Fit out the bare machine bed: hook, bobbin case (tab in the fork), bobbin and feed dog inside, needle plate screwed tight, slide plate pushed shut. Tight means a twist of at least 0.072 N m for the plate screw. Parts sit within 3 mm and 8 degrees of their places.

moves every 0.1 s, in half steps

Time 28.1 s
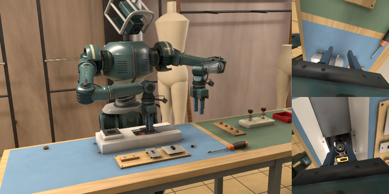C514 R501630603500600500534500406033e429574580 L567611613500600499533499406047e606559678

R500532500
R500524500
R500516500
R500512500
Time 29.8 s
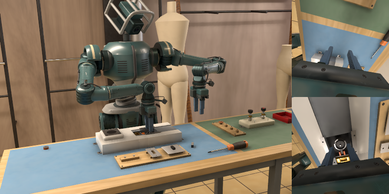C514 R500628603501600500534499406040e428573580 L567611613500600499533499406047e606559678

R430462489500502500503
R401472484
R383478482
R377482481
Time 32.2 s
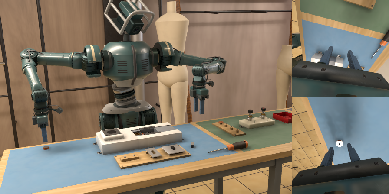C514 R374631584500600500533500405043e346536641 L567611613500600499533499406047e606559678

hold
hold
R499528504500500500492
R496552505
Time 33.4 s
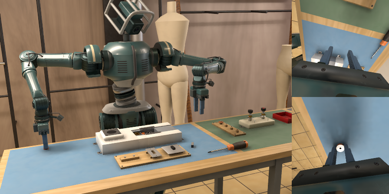C514 R374641585500600500533500405024e346538637 L567611613500600499533499406047e606559678

hold
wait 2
R508478501499500502490
R524458505
R560452510499500504500
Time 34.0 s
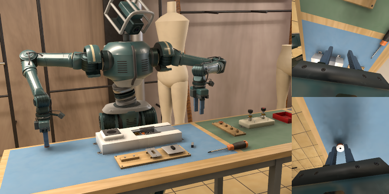C514 R376636585499600499533500405024e346537639 L567611613500600499533499406047e606559678

R597458515499500504500
R620460517498500506500
R625462519500500506500
R627462520500500506500
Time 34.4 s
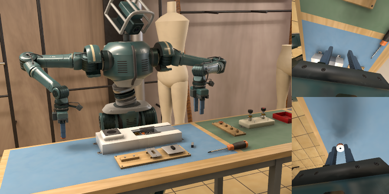C514 R399628589495600498533500406024e347541631 L567611613500600499533499406047e606559678

R629464521498500506500
R629464521498502506500
R628464518498502506500e576556377
R630472519498500506500e602550370
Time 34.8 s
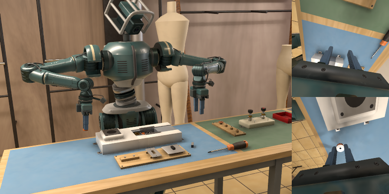C514 R426620592491600497532500405024e358553609 L567611613500600499533499406047e606559678

R630480519497500507500e627548372
R631490521500500506500e642546389
R635498521500500506500
R635504521498500506500e669526427
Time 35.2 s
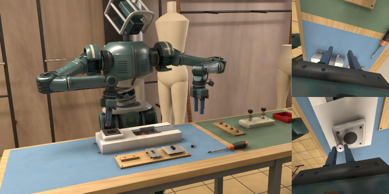C514 R449617595486599495533500405024e387563585 L567611613500600499533499406047e606559678

R636508523498500506500e669502444
R635512521498500506500e667478460
R633514520499500504500e656490484
R627516520499500504500e643506505
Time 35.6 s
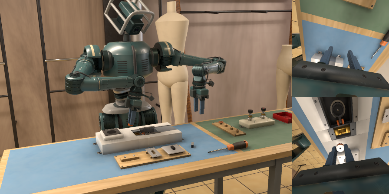C514 R481620600480598493532500405024e422561576 L567611613500600499533499406047e606559678

R618518521499498504500
R589522514
R557524508499498502500
R526520504500500500500
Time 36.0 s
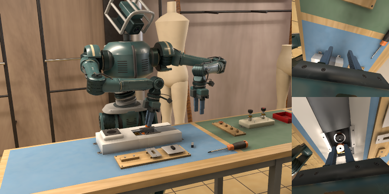C514 R500624603477597492533500405024e443564580 L567611613500600499533499406047e606559678

R512512502
hold
hold
hold
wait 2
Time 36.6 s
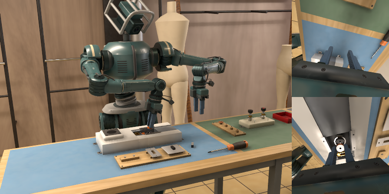C514 R502625603477597492532500405024e444565580 L567611613500600499533499406047e606559678

R498510499
R496518499
R496522499
R499520497
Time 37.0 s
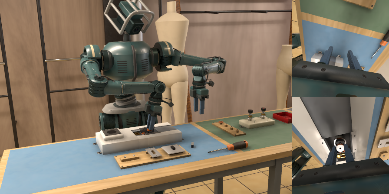C514 R501629603477597492532500405024e444566581 L567611613500600499533499406047e606559678

R498516499
R500510500
R500506500
R502502501
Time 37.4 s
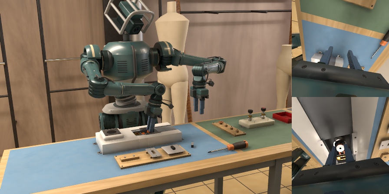C514 R501631603477597492533500405024e444567581 L567611613500600499533499406047e606559678

R504502501
R504502501501500498500
R502500501505500487500
R500500500507500475500
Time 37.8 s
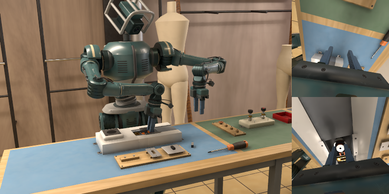C514 R502631603483598494533500405024e442568581 L567611613500600499533499406047e606559678

R497502497509500469500
R496506499511500470500
R498510499507500481500
R500512500
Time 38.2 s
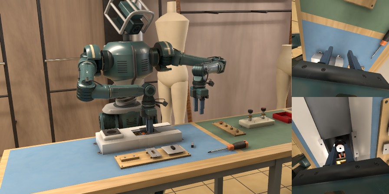C514 R501633603500600500533500405024e430570579 L567611613500600499533499406047e606559678

R500508500
hold
hold
R500500500500500500510
R500500500500500500507
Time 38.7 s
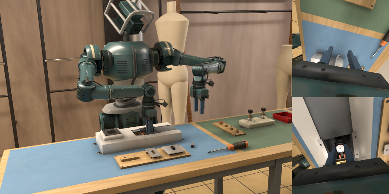C514 R501633603500600500533500405024e430570579 L567611613500600499533499406047e606559678

hold
hold
L499502497500498500500
R500494500 L494508483500486500500
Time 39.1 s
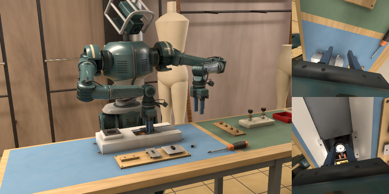C514 R501633603500600500533500405031e430570579 L567611613500600499534499406047e606559678

R500484500 L486518463502472501486
R500476500 L476530438502454501500
R495472496 L470540420500438500500
R478466485 L464544408500428500500
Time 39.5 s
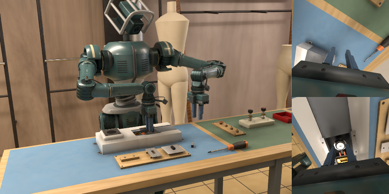C514 R501629602500600500532500405031e430568578 L563617601500600500561500421033e601565666

R457462473 L462546402500424500500e453532410
R428468454 L464546403500424500500
R407476440 L467542411500430500500
R399480434 L474532433500446500500
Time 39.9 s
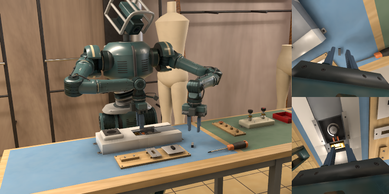C514 R487622594500600500532500405031e414563577 L555627582499600501593501463033e591571648

R397482434 L483520455498464499500
R395482433 L492510476498480499500
R397482434 L496504488498492499500
R397482432 L498502495
